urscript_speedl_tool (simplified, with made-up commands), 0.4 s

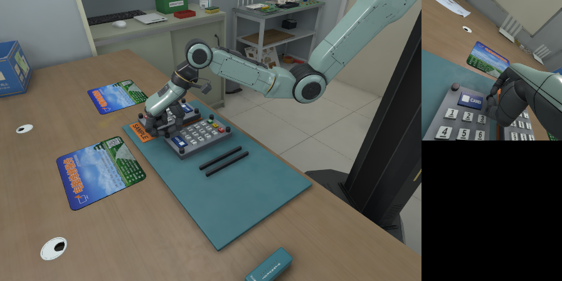R -150 482 643, 0 100 0, -94 0 -33, 0, tips 22 41 129, 24 69 131, 8 52 79, -13 50 71. Base. Camera 522, -2 62 78, 100 2 0

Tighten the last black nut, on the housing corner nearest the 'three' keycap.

speedl(in_tool([0.001, -0.004, 0.000, 0.00, 0.00, 1.24]), a=5)
rq_move(255)
set_thumb([0.000, 0.000, 0.000])
set_index([0.000, 0.000, 0.000])
set_middle([0.000, 0.005, -0.008])
set_ring([0.000, 0.004, -0.008])
set_base([0.000, 0.000, 0.000])
